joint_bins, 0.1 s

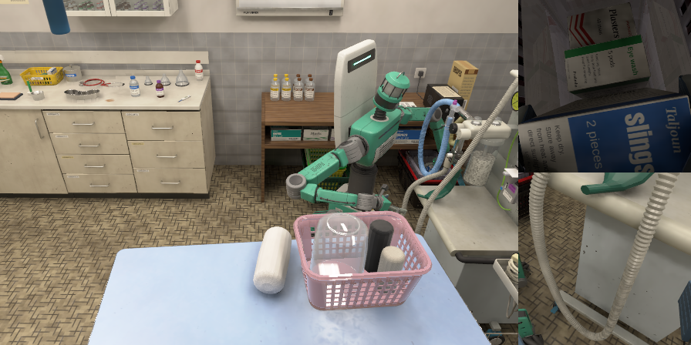R joints 120 116 54 132 -45 -47 114, 335 -359 726, 44 83 -34, 88 -47 0, 116. L joints 75 68 38 73 72 58 154, 227 777 352, -41 51 -76, 78 62 0, 107. Torso joints 27. Base. Camera 769 -1996 1908, -52 66 -54, 78 62 0

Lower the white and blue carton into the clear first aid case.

128 128 128 128 128 128 128 255 125 129 130 125 134 120 122 225 128 128 128 128
